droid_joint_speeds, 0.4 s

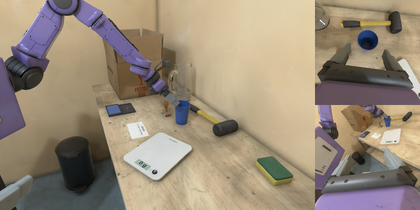R joints 143 40 26 103 50 -79 105, 453 -84 269, -24 92 -30, 95 17 -24, 94. L joints 154 21 -32 107 92 2 85, 514 583 133, 52 39 -76, 60 -80 0, 94. Torso joints 704. Camera 779 -192 501, -36 82 -44, 92 40 -1

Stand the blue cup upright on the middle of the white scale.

[0.01, 0.01, 0.00, 0.01, 0.00, 0.00, 0.00, 0.00, -0.27, 0.42, 0.28, -0.40, -0.60, 0.24, 0.26, 0.04, 0.000]
